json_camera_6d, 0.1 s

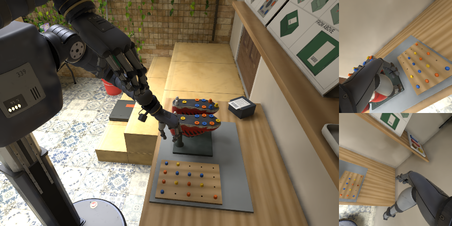R -106 -72 469, 0 79 61, 89 28 -35, 96, tips 15 -12 123, 21 106 124, 4 106 125, -13 107 122, -28 104 102. L 0 107 945, 1 79 61, -99 -9 12, 25, tips 15 -27 124, 24 -67 126, 7 -67 125, -10 -40 66, -21 -39 59. Base. Camera 843, 0 -79 -61
{"right": {"position": [-0.106, -0.072, 0.469], "rotation": [0.448, -0.546, 0.707, 0.894, 0.276, -0.353], "gripper": 0.096, "thumb": [0.015, -0.012, 0.123], "index": [0.021, 0.106, 0.124], "middle": [0.004, 0.106, 0.125], "ring": [-0.013, 0.107, 0.122], "little": [-0.028, 0.104, 0.102]}, "left": {"position": [0.000, 0.107, 0.945], "rotation": [-0.147, 0.605, -0.783, -0.989, -0.086, 0.120], "gripper": 0.025, "thumb": [0.015, -0.027, 0.124], "index": [0.024, -0.067, 0.126], "middle": [0.007, -0.067, 0.125], "ring": [-0.010, -0.040, 0.066], "little": [-0.021, -0.039, 0.059]}, "base": [0.000, 0.000, 0.000]}

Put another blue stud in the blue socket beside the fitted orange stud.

{"right": {"position": [-0.106, -0.072, 0.469], "rotation": [0.448, -0.547, 0.707, 0.894, 0.276, -0.353], "gripper": 0.096, "thumb": [0.015, -0.012, 0.123], "index": [0.021, 0.106, 0.124], "middle": [0.004, 0.106, 0.125], "ring": [-0.013, 0.107, 0.122], "little": [-0.028, 0.104, 0.102]}, "left": {"position": [-0.011, 0.152, 0.966], "rotation": [-0.140, 0.606, -0.783, -0.990, -0.082, 0.114], "gripper": 0.025, "thumb": [0.015, -0.027, 0.124], "index": [0.024, -0.067, 0.126], "middle": [0.007, -0.067, 0.125], "ring": [-0.010, -0.040, 0.066], "little": [-0.021, -0.039, 0.059]}, "base": [0.000, 0.000, 0.000]}
